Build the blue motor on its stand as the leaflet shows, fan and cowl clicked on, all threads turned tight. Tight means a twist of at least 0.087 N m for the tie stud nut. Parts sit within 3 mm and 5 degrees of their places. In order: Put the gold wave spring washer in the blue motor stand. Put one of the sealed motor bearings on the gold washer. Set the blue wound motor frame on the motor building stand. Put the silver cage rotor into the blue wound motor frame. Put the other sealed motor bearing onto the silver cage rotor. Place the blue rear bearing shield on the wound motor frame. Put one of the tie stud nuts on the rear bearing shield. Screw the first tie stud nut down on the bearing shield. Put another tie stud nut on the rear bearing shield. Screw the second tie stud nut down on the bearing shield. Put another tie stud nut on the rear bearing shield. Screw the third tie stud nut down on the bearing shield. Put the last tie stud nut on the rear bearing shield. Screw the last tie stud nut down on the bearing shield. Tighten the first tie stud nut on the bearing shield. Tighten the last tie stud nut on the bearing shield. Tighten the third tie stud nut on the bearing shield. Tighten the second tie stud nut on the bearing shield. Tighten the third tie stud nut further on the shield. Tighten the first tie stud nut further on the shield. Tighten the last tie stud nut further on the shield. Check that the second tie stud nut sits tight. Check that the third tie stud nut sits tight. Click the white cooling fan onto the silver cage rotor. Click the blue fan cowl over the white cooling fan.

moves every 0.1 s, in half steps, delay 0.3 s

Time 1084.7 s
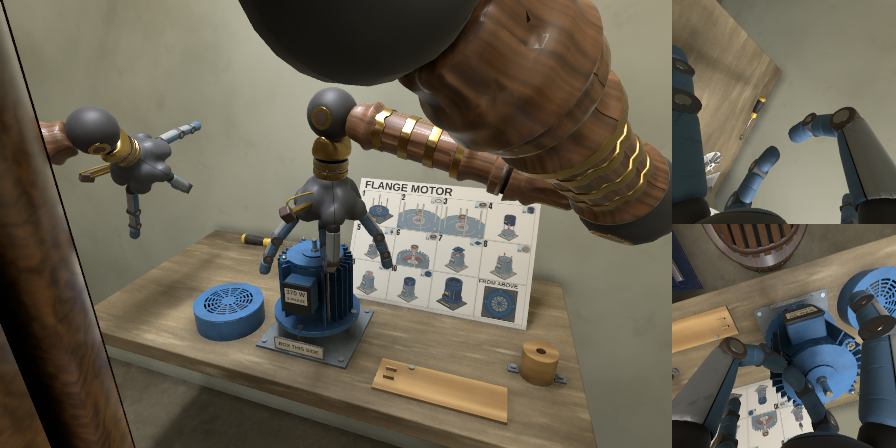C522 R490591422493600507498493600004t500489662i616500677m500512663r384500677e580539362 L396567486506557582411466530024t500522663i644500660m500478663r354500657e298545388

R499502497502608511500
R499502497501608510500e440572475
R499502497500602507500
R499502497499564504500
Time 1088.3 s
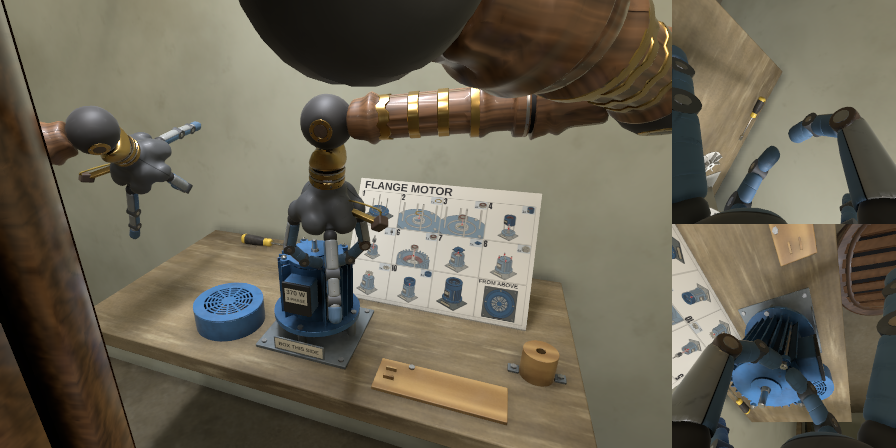C522 R490591422495598520402499481015t500483663i646500657m500517663r354500658e588509370 L396567486506557582411466530024t500522663i644500660m500478663r354500657e298545388

R501498498498412492500
R501498498498412489500
R501498498499410487500e477444535
R500498500501406484500
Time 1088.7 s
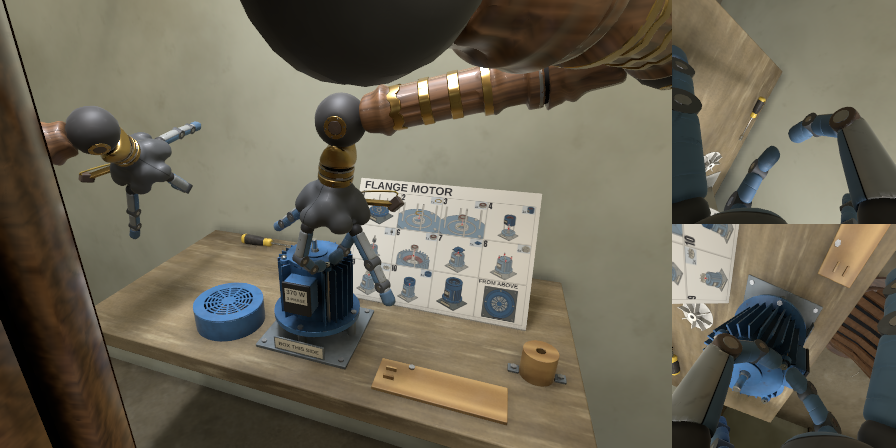C522 R490591422489598515435504424015t500483663i646500657m500517663r355500659e590496371 L396567486506557582411465530024t500522663i644500660m500478663r354500657e298545388

R500498500502402482500
R499498497504398479500e460452543
R501498496507392478500
R499498497507418486500e468460527
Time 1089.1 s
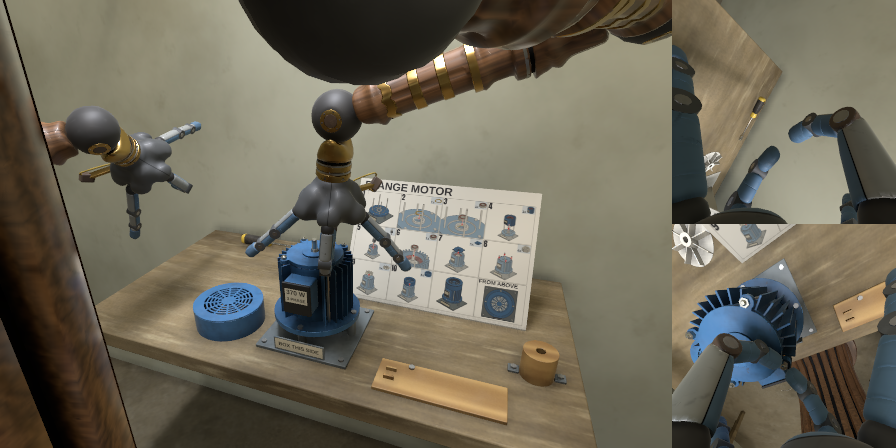C522 R490591422492599507501507400015t500483663i646500657m500517663r355500659e585483378 L396567486506557582411465530024t500522663i644500660m500478663r354500657e298545388

R499500497503464492500
R502498497501492498500
hold
Rm500499500
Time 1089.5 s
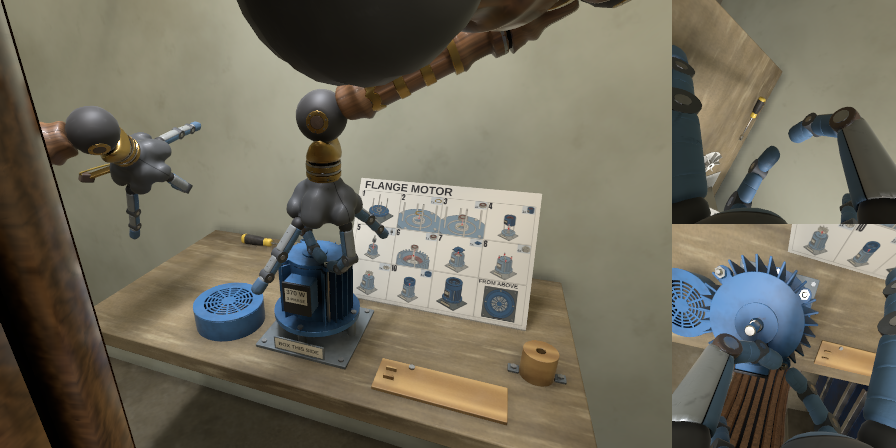C522 R490591422500600509562507422014t500483662i646500657m500517663r355500659e578473386 L396567486506557582411466530024t500522663i644500660m500478663r354500657e298545388

Rt500504501m500495500
hold
Rt500505500m500495500
Rt500506500m500501500
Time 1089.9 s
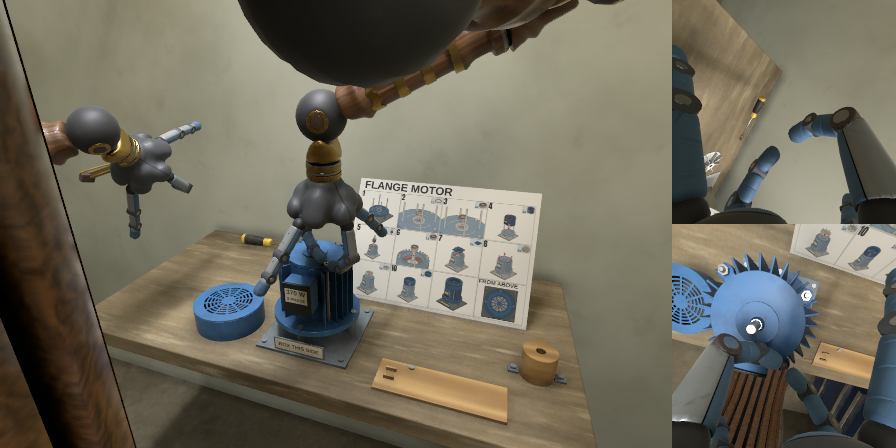C522 R490591422500600509563507423014t500483662i646500657m500517663r355500659e577472386 L396567486506557582411465530024t500522663i644500660m500478663r354500657e298545388

Rt500501499m500499499
Rt500502497i498500502m500495496r501500500
R502500497497530505500t500502497i494500505m500493496r503500502
R502500497493576514500i492500506r504500503
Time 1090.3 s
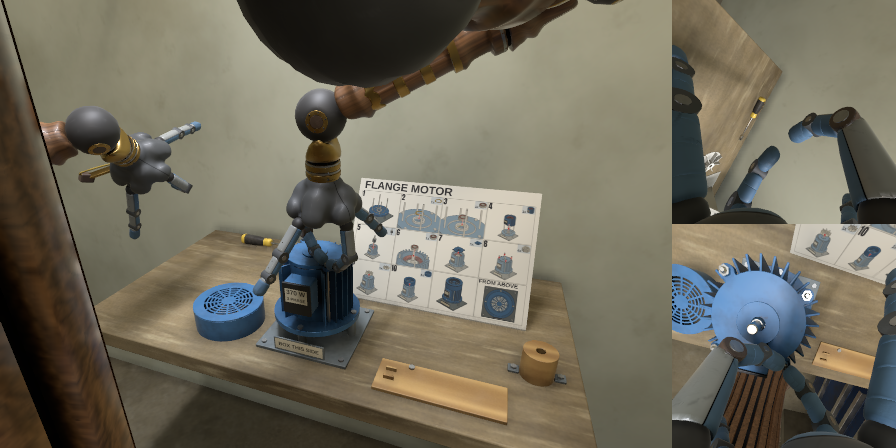C522 R490591422500600509563507423005t500489664i646500657m500513663r355500659e577472386 L396567486506557582411466530024t500522663i644500660m500478663r354500657e298545388

R504500498494602520500i492500506m500495497r502500501
R504500498496604521500t500503498i493500505r501500500e538550460
R504500498498600521500t500504497i494500504m500494496r499500500
R502500497501596517500i493500505m500493495r499500499
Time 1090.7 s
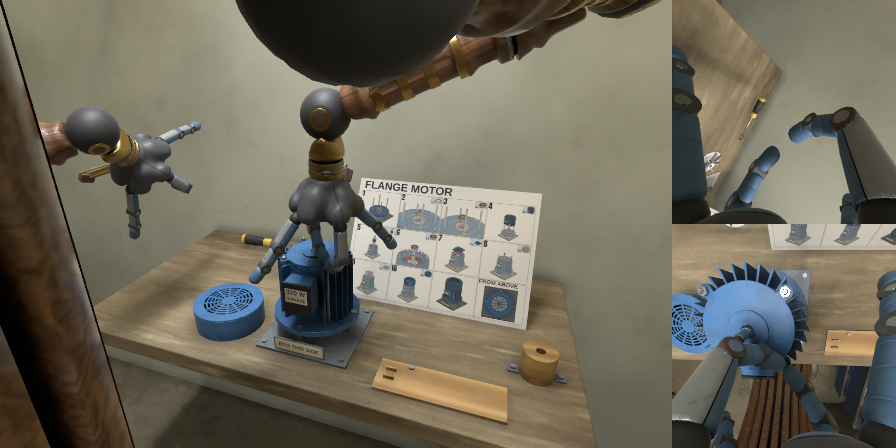C522 R490591422496600506531507405004t500488662i640500662m500511662r363500666e580476384 L396567486506557582411466530024t500522663i644500660m500478663r354500657e298545388

R502500497502592516500t500505497i493500505m501492495r500500499
R502502497501590513500i493500505m501491494r504500503
R501502496501588510500i492500505r508500505e508554481
R499502497500588507500i492500505r508500505
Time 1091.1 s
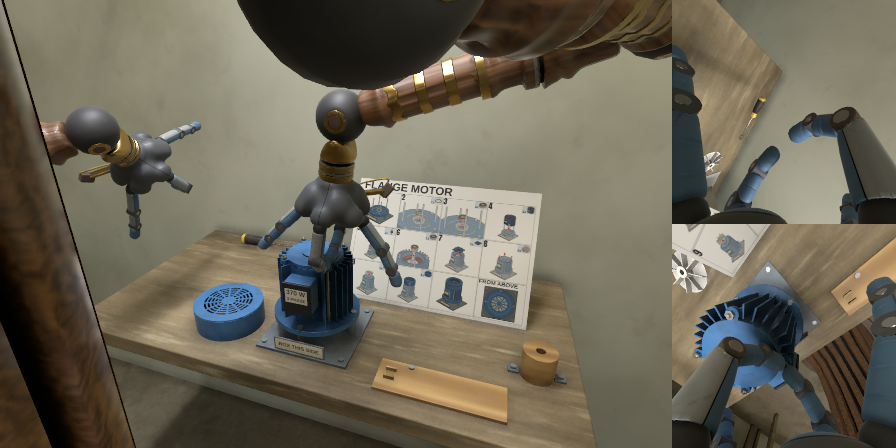C522 R490591422489599511457505410004t500488662i632500668m500511663r366500667e588488375 L396567486506557582411466530024t500522663i644500660m500478663r354500657e298545388

R499502497498588506500i491500505r504500503
R499502497498590506500r505500502
R499502497496594507500e481558507
R500502500491596506500i497500501m500490493r498500499
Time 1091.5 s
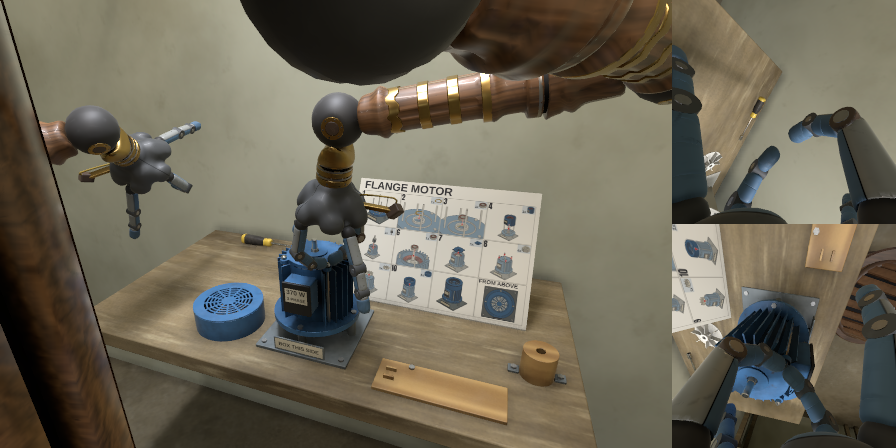C522 R490591422492598519410501457004t500489662i623500674m500512663r374500672e590500370 L396567486506557582411466530024t500522663i644500660m500478663r354500657e298545388

R500502500490600508500
R500502500488604511500e477568499
R503502499487608516500
R503502499488610518500e482574476
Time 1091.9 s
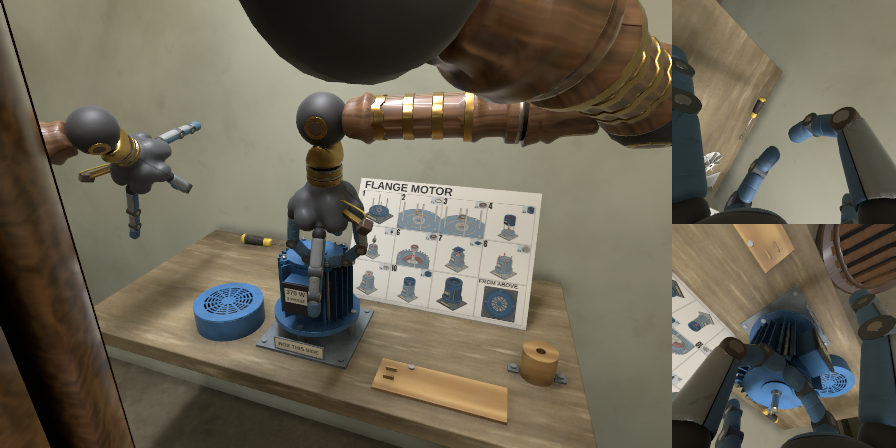C522 R490591422500599517404496527003t500489662i617500677m500512663r378500676e587513371 L396567486506557582411466530024t500522663i644500660m500478663r354500657e298545388

R503502499490612519500
R504502498493614522500e487580451
R504502498495614523500
R502502497498612521500e482582440
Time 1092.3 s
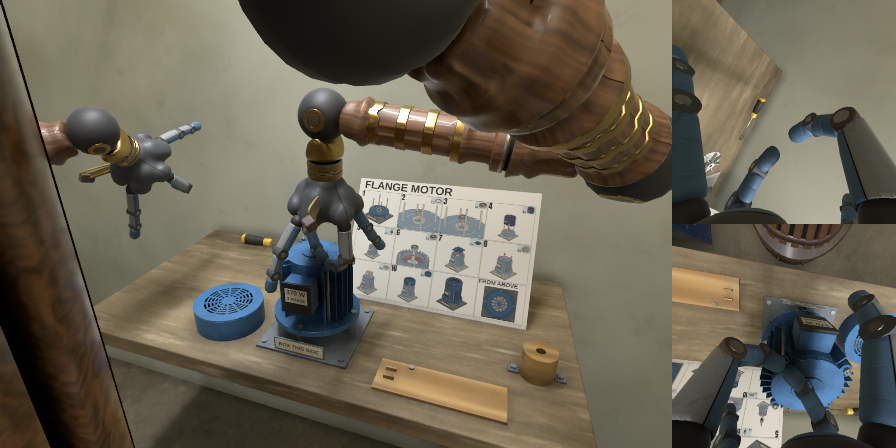C522 R490591422498600507456492589003t500489663i616500677m500511663r373500672e583528368 L396567486506557582411466530024t500522663i644500660m500478663r354500657e298545388

R502502497502608518500
R501502496503606514500
R501502496502604511500e456574461
R499502497501602510500
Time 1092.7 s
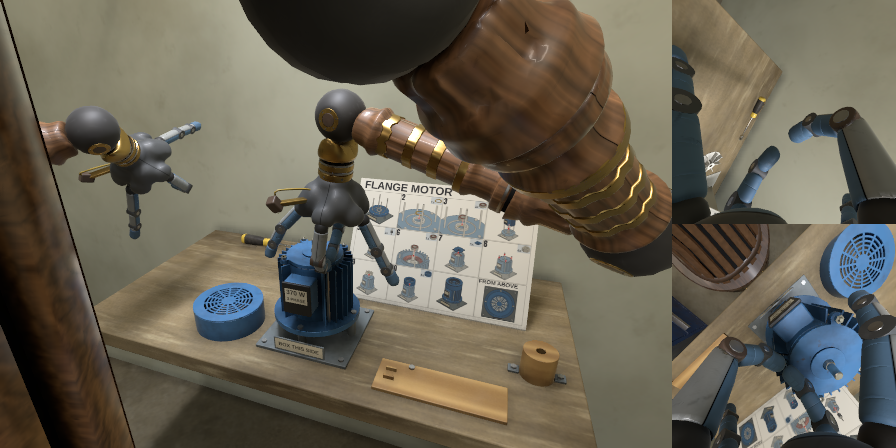C522 R490591422489599510540495592003t500488663i616500677m500511663r373500672e579546356 L396567486506557582411466530024t500522663i644500660m500478663r354500657e298545388

R499502497498600506500e439564486
R499502497498568503500
R499504497500528500500
hold
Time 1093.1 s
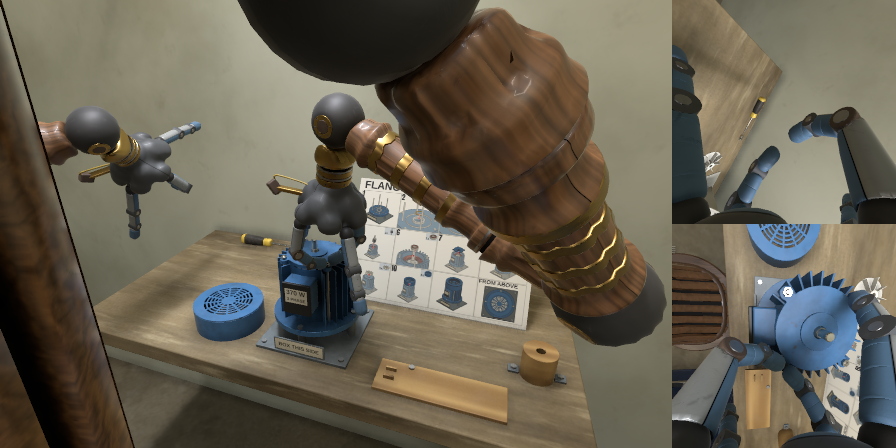C522 R490591422492598519593501536003t500488663i616500677m500511663r373500672e569562347 L396567486506557582411466530024t500522663i644500660m500478663r354500657e298545388

R501502498500498500500
hold
hold
R501498498500500500500
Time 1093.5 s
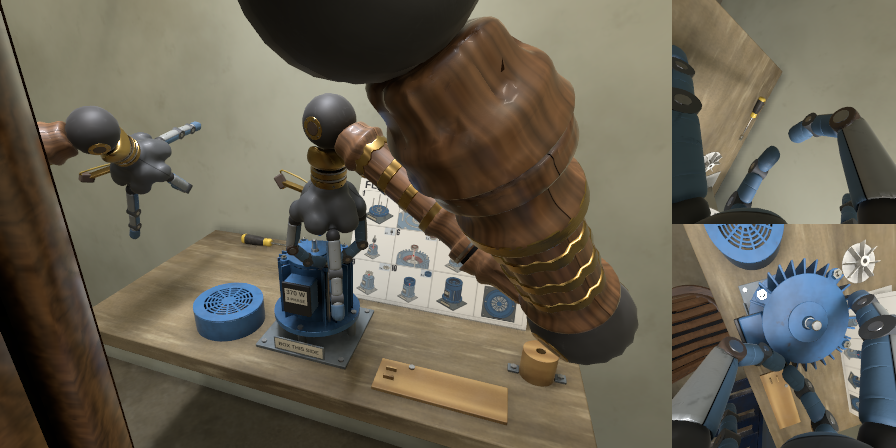C522 R490591422496598520599501515003t500488663i616500677m500511663r373500672e563568346 L396567486506557582411466530024t500522663i644500660m500478663r354500657e298545388

hold
hold
hold
Ri499500500m500492494
R501502498t500503498m500496497r499500499e511490502
